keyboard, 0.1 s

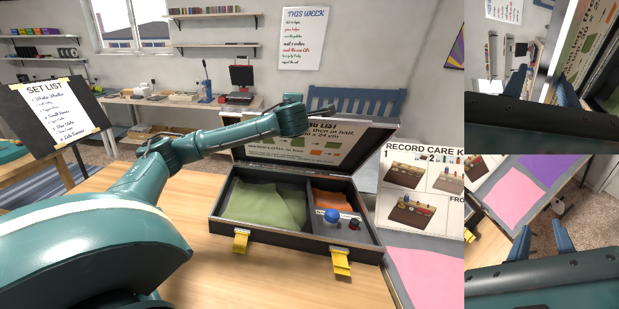R 473 267 -11, 50 75 44, 64 2 -77, 36. L 173 176 597, 24 21 95, -4 98 -21, 46. Base. Head 50 28. Camera 1337, 0 47 88, 100 0 0

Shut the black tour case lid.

L> d13 s4 e1 x1 B 0 -1 1.1
